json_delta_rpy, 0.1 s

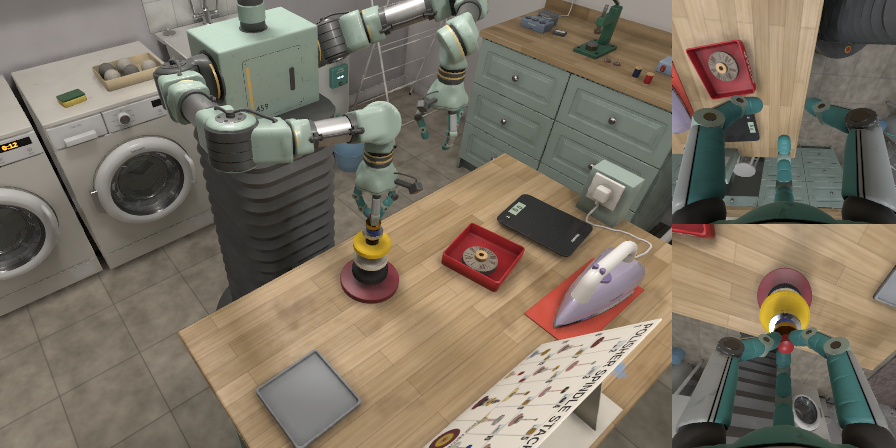R 493 6 223, 1 0 -100, -17 -99 0, 10, tips 0 -11 144, 13 7 145, -11 6 144. L 432 266 299, 0 0 -100, -83 -56 1, 56, tips 0 35 147, 31 -18 146, -31 -18 147. Base. Camera 1085 -547 941, -59 44 -68, 60 80 0

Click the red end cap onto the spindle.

{"right": {"position": {"x": 0.1, "y": 0.0, "z": 3.0}, "grip": 0.14}}
